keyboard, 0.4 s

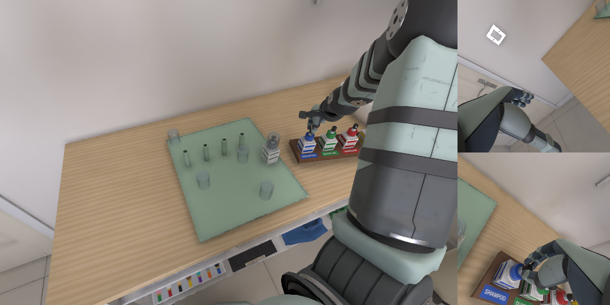R 274 471 521, 0 100 0, 14 0 99, 9, tips 13 28 104, 20 49 106, 5 50 105, -8 35 47. L -493 396 83, 0 100 0, 54 0 -84, 81, tips 13 10 103, 18 -89 104, 3 -89 105, -11 -90 102. Base. Head -33 48. Camera 599, 0 75 66, 100 0 0

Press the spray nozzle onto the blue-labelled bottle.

R> r5 z6 thumb 0 -5 0 index 0 5 0 middle 0 5 0
